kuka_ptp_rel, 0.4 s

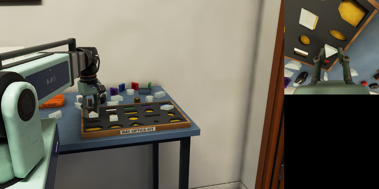R joints -70 87 58 56 0 -87 -50, 246 538 40, 0 0 -100, -87 -50 0, 36. Torso joints 628. Base. Camera 235 -493 462, 20 92 -33, 98 -21 -2

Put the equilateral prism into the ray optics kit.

PTP_REL {A1 0.00, A2 0.02, A3 0.1, A4 0.0, A5 -0.01, A6 -0.04, A7 0.50}
GRIP(51.1)
